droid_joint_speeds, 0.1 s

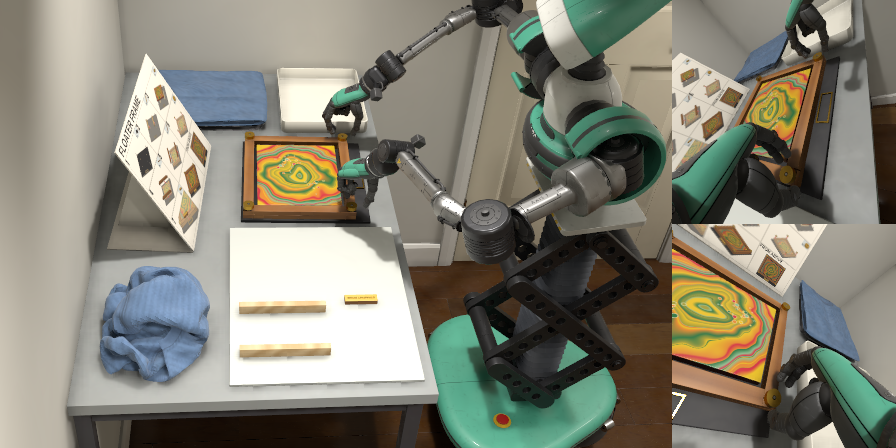R joints 85 85 -96 117 45 -54 67, 481 -379 62, -1 0 -100, 95 -31 -1, 38, tips 14 20 125, 24 73 125, 6 73 125, -10 40 66, -21 39 60. L joints 79 24 -88 98 56 -52 28, 484 -87 64, 0 -1 -100, -61 79 -1, 38, tips 15 -20 124, 24 -73 125, 7 -73 125, -10 -40 66, -21 -40 59. Torso joints 235. Base. Camera 820 1509 1300, -14 -76 -63, -99 12 7

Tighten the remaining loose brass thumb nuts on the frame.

[0.01, 0.02, 0.02, 0.01, 0.04, -0.02, -0.04, 0.61, 0.000, 0.000, 0.000, 0.000, 0.000, 0.000, 0.000, 0.000, 0.000, 0.000, 0.000, 0.000, 0.000, 0.000, 0.000, 0.01, 0.01, 0.01, 0.02, 0.01, -0.02, 0.00, 0.60, 0.000, 0.000, 0.000, 0.000, 0.000, 0.000, 0.000, 0.000, 0.000, 0.000, 0.000, 0.000, 0.000, 0.000, 0.000, 0.000, 0.000, 0.000, 0.00]
